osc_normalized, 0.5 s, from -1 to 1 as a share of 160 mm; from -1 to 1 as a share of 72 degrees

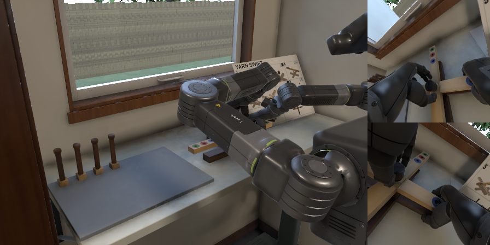R 539 -118 899, -2 18 -98, 99 10 0, 30, tips 15 23 124, 22 68 125, 4 69 125, -12 68 121, -27 65 109. L 529 -12 980, 0 -1 -100, -92 -40 1, 40, tips 15 -19 124, 24 -74 125, 6 -74 125, -10 -40 66, -22 -39 60. Base. Camera -246 672 1406, 79 -48 -37, -52 -85 -1

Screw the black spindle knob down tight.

[0.000, -0.004, 0.000, 0.000, 0.000, 0.000, 0.68, 0.000, 0.000, 0.000, 0.000, 0.000, 0.000, 0.000, 0.000, 0.000, 0.000, 0.000, 0.000, 0.000, 0.000, 0.000, 0.000, -0.002, 0.003, 0.001, 0.000, 0.543, 0.46, -0.006, -0.031, 0.000, 0.000, 0.043, 0.000, 0.000, 0.039, 0.000, 0.000, 0.000, 0.000, 0.000, 0.000, 0.000, 0.000, 0.000, 0.000]
